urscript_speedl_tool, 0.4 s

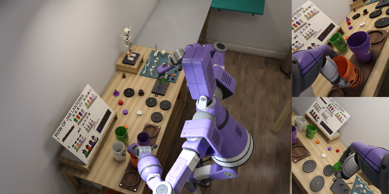R 47 1248 1186, 0 100 0, -100 0 2, 19, tips 16 23 124, 16 68 125, 6 45 63, -10 43 56. L -134 1433 729, 1 100 -1, 65 -1 -76, 76, tips 15 -3 125, 21 -97 127, 4 -92 125, -12 -92 122. Base. Camera 1552, -4 77 64, 100 6 0

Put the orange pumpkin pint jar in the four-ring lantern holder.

speedl(in_tool([0.000, 0.000, 0.000, 0.00, 0.00, 0.00]), a=5) # right
rq_move(245) # right
set_thumb([0.000, 0.000, 0.000]) # right
set_index([0.000, 0.000, 0.000]) # right
set_middle([0.000, 0.000, 0.000]) # right
set_ring([0.000, 0.000, 0.000]) # right
speedl(in_tool([0.002, -0.001, 0.015, 0.00, 0.00, 0.00]), a=5) # left
rq_move(41) # left
set_thumb([-0.005, 0.082, 0.007]) # left
set_index([0.003, -0.043, -0.006]) # left
set_middle([0.000, -0.036, 0.003]) # left
set_ring([0.000, -0.007, 0.000]) # left
set_base([0.000, 0.000, 0.000])
